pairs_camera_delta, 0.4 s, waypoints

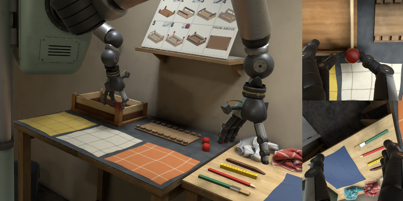R 261 132 882, -9 97 24, -47 -25 85, 126, tips 0 -75 145, 23 74 147, 0 74 147, -23 74 147. L -146 19 1451, 12 86 49, 74 25 -62, 22, tips 0 21 144, 23 -77 145, 0 -19 146, -23 -80 144. Base. Camera 480, 9 -97 -24

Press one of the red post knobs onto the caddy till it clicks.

R: position x=+0 y=+0 z=+0 rotation rx=+0.0 ry=+0.0 rz=-0.1 | L: position x=-1 y=+4 z=+1 grip=-15 thumb thumb_x=+0 thumb_y=-30 thumb_z=-15 index index_x=+0 index_y=-1 index_z=+0 middle middle_x=+0 middle_y=+44 middle_z=-28 ring ring_x=+0 ring_y=+2 ring_z=+1 | base forward=+0 left=+0 turn_left=+0.0
